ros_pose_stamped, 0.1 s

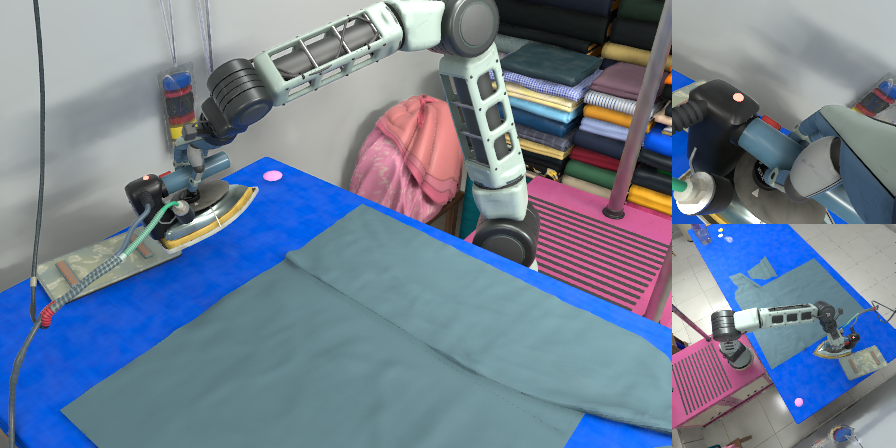R 771 -448 177, 21 -1 -98, -12 -99 -1, 11, tips 14 29 103, 16 56 105, 4 49 104, -10 47 101, -24 52 92. Camera 1342 360 742, -63 -53 -56, -64 77 0
pose: {position: {x: 0.7713, y: -0.4478, z: 0.1766}, orientation: {x: 0.993, y: -0.059, z: 0.106, w: 0.001}}
gripper: {position: 0.0108}
thumb: {thumb_x: 0.0140, thumb_y: 0.0293, thumb_z: 0.1031}
index: {index_x: 0.0157, index_y: 0.0564, index_z: 0.1053}
middle: {middle_x: 0.0038, middle_y: 0.0489, middle_z: 0.1045}
ring: {ring_x: -0.0100, ring_y: 0.0465, ring_z: 0.1013}
little: {little_x: -0.0235, little_y: 0.0516, little_z: 0.0917}

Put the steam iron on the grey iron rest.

pose: {position: {x: 0.8059, y: -0.4896, z: 0.1780}, orientation: {x: 0.993, y: -0.046, z: 0.109, w: 0.002}}
gripper: {position: 0.0000}
thumb: {thumb_x: 0.0174, thumb_y: 0.0608, thumb_z: 0.0852}
index: {index_x: 0.0165, index_y: 0.0358, index_z: 0.0974}
middle: {middle_x: 0.0042, middle_y: 0.0403, middle_z: 0.1002}
ring: {ring_x: -0.0097, ring_y: 0.0443, ring_z: 0.1004}
little: {little_x: -0.0227, little_y: 0.0502, little_z: 0.0914}
